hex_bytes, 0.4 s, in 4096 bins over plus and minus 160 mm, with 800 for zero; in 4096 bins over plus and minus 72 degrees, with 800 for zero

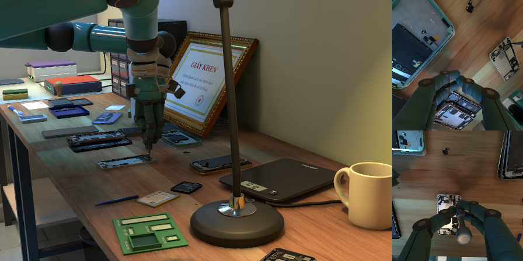R -122 328 1236, 1 100 0, 53 -1 -85, 3, tips 0 -10 145, 12 9 146, -12 13 146. L -137 353 1381, -20 95 -23, -34 -29 -90, 0, tips 0 6 145, 12 -4 146, -12 -3 146. Base. Camera 391, -1 25 97, 100 2 0

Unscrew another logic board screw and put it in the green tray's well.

7F98077ED800800800FFF800800800800800800800800800800800800800800800FFF800800800800800800800800800800800800
